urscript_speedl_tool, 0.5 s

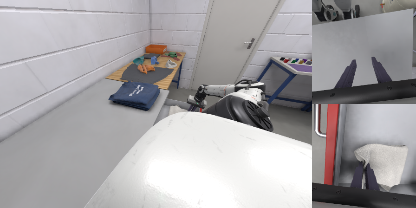R 270 621 607, -20 98 7, -93 -21 30, 9. L -425 368 -183, 0 100 0, -34 0 -94, 50. Base. Head -62 40. Camera 1337, 0 64 77, 100 0 0

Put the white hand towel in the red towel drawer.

speedl(in_tool([0.003, -0.032, -0.031, 0.32, -0.02, 0.06]), a=5) # right
rq_move(189) # right
speedl(in_tool([0.000, 0.000, 0.000, 0.00, 0.00, 0.00]), a=5) # left
rq_move(156) # left
set_base([0.000, 0.000, 0.000])
set_head([0.00, 0.00])
